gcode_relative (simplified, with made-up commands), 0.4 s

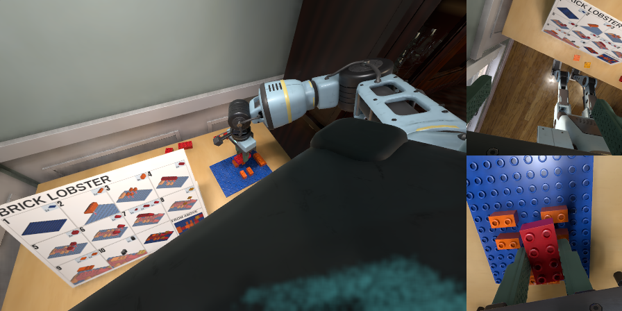R 448 -297 71, -6 -6 -100, 100 1 -6, 30. L 371 332 633, 0 0 -100, 0 -100 0, 110. Base. Head -35 54. Camera 150 -42 610, 48 -34 -81, -58 -82 0

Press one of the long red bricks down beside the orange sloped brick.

T1 G91 G1 X-17.7 Y-21.4 Z-12.5 A-0.6 B0.4 C-5.2 S0.4
